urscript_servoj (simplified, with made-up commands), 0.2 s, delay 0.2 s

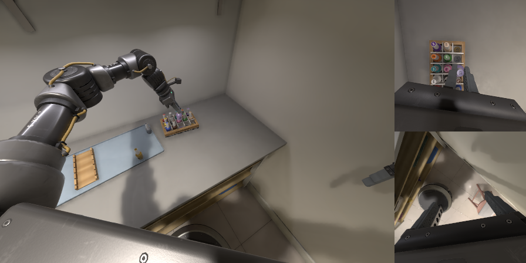R joints -15 116 12 120 -73 19 129, 364 -519 229, 0 0 -100, 0 -100 0, 110. L joints 92 30 -91 65 -68 16 -121, 678 215 160, 15 -41 -90, -94 -35 0, 15. Torso joints 721. Base. Head 10 48. Camera 128 14 615, 66 12 -74, 17 -98 0
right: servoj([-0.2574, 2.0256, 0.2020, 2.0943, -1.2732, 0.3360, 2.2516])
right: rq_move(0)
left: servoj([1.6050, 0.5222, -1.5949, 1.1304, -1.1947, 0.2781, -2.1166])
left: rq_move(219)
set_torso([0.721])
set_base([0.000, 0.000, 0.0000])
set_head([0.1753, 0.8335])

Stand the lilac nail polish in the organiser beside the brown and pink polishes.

right: servoj([-0.2552, 2.0243, 0.2007, 2.0947, -1.2743, 0.3357, 2.2507])
left: servoj([1.5131, 0.5157, -1.6108, 1.1139, -1.1101, 0.2398, -2.1422])
left: rq_move(255)
set_base([0.000, 0.000, 0.0001])
set_head([0.1743, 0.8335])
